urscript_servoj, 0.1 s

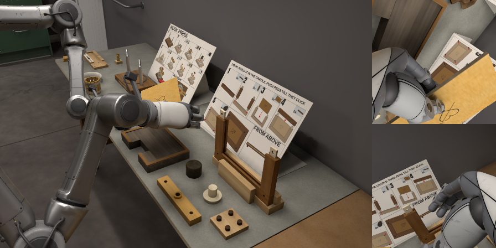R joints 13 32 -2 132 23 -76 86, 624 -297 298, 50 64 -58, 79 -61 1, 52, tips 13 17 134, 25 86 135, 7 85 135, -12 83 131. L joints 85 24 -130 106 -16 -80 -48, 640 -35 197, 83 -42 37, -40 -1 91, 0, tips 17 -44 134, 23 -60 135, 6 -60 134, -11 -60 130. Torso joints 829. Base. Camera 212 -1024 791, 43 73 -53, 86 -51 0
servoj([0.2291, 0.5653, -0.0364, 2.3072, 0.4052, -1.3222, 1.5021]) # right
rq_move(126) # right
set_thumb([0.013, 0.017, 0.134]) # right
set_index([0.025, 0.086, 0.135]) # right
set_middle([0.007, 0.085, 0.135]) # right
set_ring([-0.012, 0.083, 0.131]) # right
servoj([1.4902, 0.4217, -2.2709, 1.8536, -0.2725, -1.4011, -0.8327]) # left
rq_move(255) # left
set_thumb([0.017, -0.044, 0.134]) # left
set_index([0.023, -0.060, 0.135]) # left
set_middle([0.006, -0.060, 0.134]) # left
set_ring([-0.011, -0.060, 0.130]) # left
set_torso([0.829])
set_base([0.000, 0.000, 0.0000])

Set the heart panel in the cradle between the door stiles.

servoj([0.3573, 0.5688, -0.0108, 2.2593, 0.6336, -1.4264, 1.5809]) # right
rq_move(158) # right
set_thumb([0.014, 0.022, 0.134]) # right
set_index([0.025, 0.079, 0.135]) # right
set_middle([0.007, 0.080, 0.135]) # right
set_ring([-0.012, 0.080, 0.131]) # right
servoj([1.4248, 0.4672, -2.2575, 1.7264, -0.5670, -1.3596, -0.8785]) # left
set_thumb([0.020, -0.080, 0.114]) # left
set_index([0.021, -0.038, 0.124]) # left
set_middle([0.006, -0.053, 0.131]) # left
set_ring([-0.011, -0.059, 0.130]) # left
set_base([0.000, 0.000, 0.0002])
